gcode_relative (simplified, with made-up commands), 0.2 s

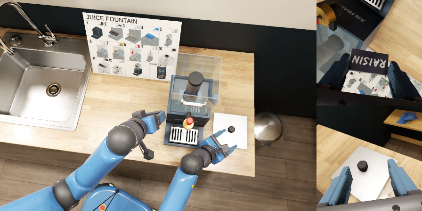R 711 -298 117, 75 -43 -50, -50 -87 0, 64. L 623 -9 259, 59 -5 -81, -47 79 -39, 69. Base. Camera 463 -135 992, 27 17 -95, 47 -88 -2

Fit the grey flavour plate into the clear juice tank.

T2 G91 G1 X13.2 Y-38.8 Z36.5 A8.2 B-3.7 C-3.2 S58.7
